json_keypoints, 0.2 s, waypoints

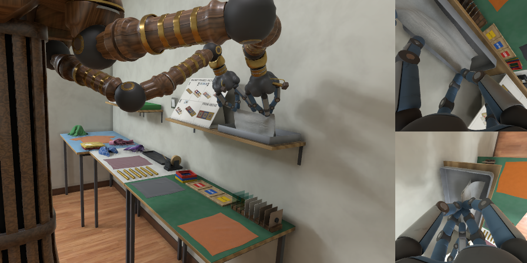R 740 -390 530, 55 9 -83, -58 76 -30, 0, tips 0 -8 179, 15 3 177, 2 7 180, -10 1 178. L 754 -203 532, 54 -7 -84, -83 9 -55, 0, tips 0 11 182, 116 0 177, 0 -7 182, -115 0 177. Base. Camera -210 -1042 627, 65 74 -17, 76 -65 5
{"right": {"points": [674.0, -400.7, 630.1, 745.6, -397.5, 533.3, 734.0, -382.3, 527.3], "thumb": [0.0, -7.6, 179.0], "index": [14.7, 3.4, 177.1], "middle": [2.0, 7.1, 179.5], "ring": [-9.8, 1.4, 178.3]}, "left": {"points": [688.2, -195.0, 631.9, 745.3, -202.4, 526.2, 761.9, -204.1, 537.1], "thumb": [0.0, 10.6, 181.7], "index": [115.6, -0.2, 177.3], "middle": [0.0, -7.5, 181.9], "ring": [-115.1, 0.0, 177.2]}, "base": [0.0, 0.0, 0.000]}

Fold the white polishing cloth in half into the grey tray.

{"right": {"points": [682.1, -400.0, 620.5, 753.7, -396.9, 523.7, 742.1, -381.7, 517.7], "thumb": [0.0, 17.5, 161.5], "index": [-16.6, -0.1, 155.4], "middle": [0.2, -28.4, 150.6], "ring": [24.2, 0.0, 153.0]}, "left": {"points": [697.5, -192.6, 622.8, 754.1, -200.0, 516.7, 771.3, -201.9, 528.1], "thumb": [0.0, -19.8, 160.9], "index": [115.8, -0.2, 177.3], "middle": [0.0, 33.3, 151.7], "ring": [-115.1, 0.0, 177.1]}, "base": [0.1, 0.1, 0.000]}
